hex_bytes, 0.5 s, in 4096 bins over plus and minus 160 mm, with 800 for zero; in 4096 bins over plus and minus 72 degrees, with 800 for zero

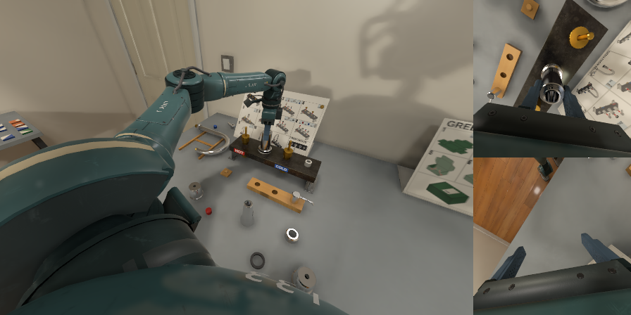R 494 139 -47, 0 100 1, -31 -1 95, 110. L 125 360 577, 1 100 0, 26 0 97, 41. Base. Head 47 40. Camera 533, 0 64 76, 100 0 0

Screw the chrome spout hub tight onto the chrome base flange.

8008008008008008000008008018008077FFE2BB3D800800800800800
